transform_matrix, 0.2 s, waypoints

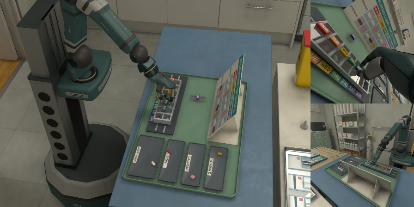R 496 -161 52, 2 -27 -96, 100 -2 2, 1, tips 14 36 124, 16 60 125, 7 44 69. Base. Camera 780 -1377 1275, -19 69 -70, 97 23 -3
matrix: 0.022 1.000 0.017 0.496 0.963 -0.017 -0.271 -0.161 -0.270 0.022 -0.963 0.052; gripper: 0.001; thumb: 0.014 0.036 0.124; index: 0.016 0.060 0.125; middle: 0.007 0.044 0.069
base: 0.000 0.000 0.000

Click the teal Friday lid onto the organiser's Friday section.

matrix: 0.034 0.999 0.007 0.496 0.963 -0.031 -0.268 -0.160 -0.268 0.016 -0.963 0.038; gripper: 0.000; thumb: 0.015 0.038 0.123; index: 0.016 0.058 0.124
